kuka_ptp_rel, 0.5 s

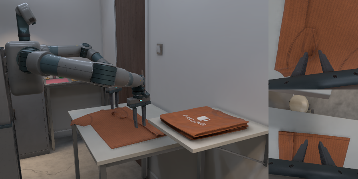R joints 83 54 -99 98 81 -74 -45, 615 -361 903, 5 0 -100, -100 0 -5, 40. L joints 93 22 -119 92 -89 62 5, 625 111 879, 1 0 -100, -90 -44 -1, 40. Torso joints 774. Base. Camera 61 -1531 1411, 40 89 -23, 91 -41 -1

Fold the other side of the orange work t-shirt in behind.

R: PTP_REL {A1 -0.05, A2 1.18, A3 -0.12, A4 2.50, A5 -0.50, A6 -0.30, A7 1.34}
L: PTP_REL {A1 1.01, A2 1.20, A3 -0.25, A4 4.16, A5 -0.57, A6 0.08, A7 0.69}
L: GRIP(42.6)
SET_torso({t1 -1.1})
